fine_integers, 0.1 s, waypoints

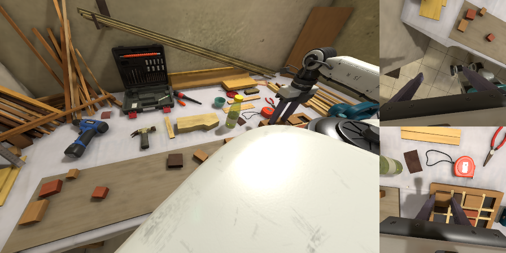R 121 -648 68, -1 1 -100, -55 -84 0, 49. L 330 330 226, 0 0 -100, 0 -100 0, 128. Base. Camera 125 -59 461, 48 -51 -71, -73 -68 0
12096,-64756,6818,-30081,8968,178,4893,33008,32996,22551,31390,-33,76,12800,0,0,0

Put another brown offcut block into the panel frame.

12225,-64695,6089,-30152,8738,163,3894,33070,32956,22552,31415,0,1,12800,-3,6,-2
